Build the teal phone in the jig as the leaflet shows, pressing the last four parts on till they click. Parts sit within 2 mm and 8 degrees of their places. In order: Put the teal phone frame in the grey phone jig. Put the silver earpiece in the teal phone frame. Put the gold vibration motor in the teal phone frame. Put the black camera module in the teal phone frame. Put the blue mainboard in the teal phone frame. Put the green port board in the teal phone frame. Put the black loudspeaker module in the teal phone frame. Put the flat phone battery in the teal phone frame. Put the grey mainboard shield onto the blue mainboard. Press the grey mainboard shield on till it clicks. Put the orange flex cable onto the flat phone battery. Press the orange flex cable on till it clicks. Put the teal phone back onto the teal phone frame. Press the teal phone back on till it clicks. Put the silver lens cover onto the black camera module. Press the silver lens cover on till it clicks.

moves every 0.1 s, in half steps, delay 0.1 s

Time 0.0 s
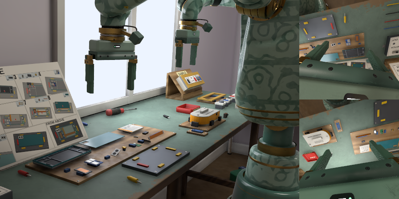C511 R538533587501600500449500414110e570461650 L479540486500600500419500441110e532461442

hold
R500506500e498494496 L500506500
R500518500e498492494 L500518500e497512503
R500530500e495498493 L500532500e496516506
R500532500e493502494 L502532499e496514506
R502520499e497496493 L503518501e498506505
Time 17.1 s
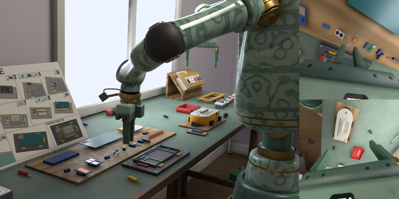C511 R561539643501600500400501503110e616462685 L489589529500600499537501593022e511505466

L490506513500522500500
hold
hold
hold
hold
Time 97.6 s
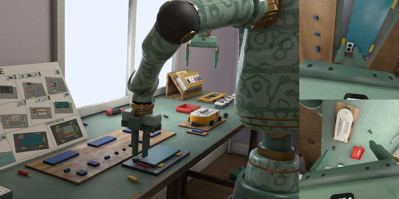C511 R561539643500600500400500503110e616462685 L500592508500600499586500449023e518493453

hold
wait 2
L500498500500500500477
hold
hold
L500500500
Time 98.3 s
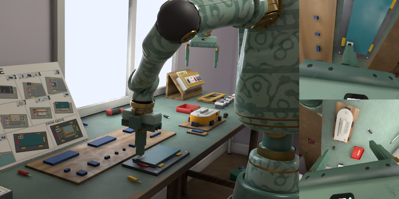C511 R561539643500600500400500503110e616462685 L500591508500600499586500449000e518493453

L500504500
L501512502
L501514502
L500512500
L502510499
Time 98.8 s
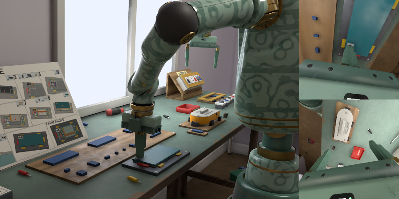C511 R561539643500600500400500503110e616462685 L500593508500600499586500449000e517494454

L502514499
L502516499
L501520497
L501522497
hold
hold
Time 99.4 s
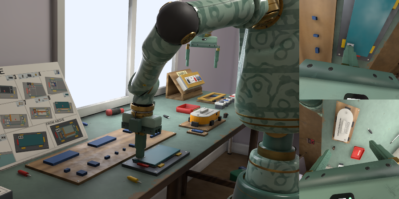C511 R561539643500600500400500503110e616462685 L500593508500600499586500449000e517494454

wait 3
L502512499
L502506499
L502504499
L504504498
hold
L504502498
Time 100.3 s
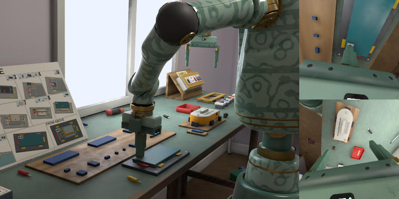C511 R561539643500600500400500503110e616462685 L500593508500600499586500449000e517494454

L504498498
L504494498
L502482499
L500470500500500500540
L501448502500500500540
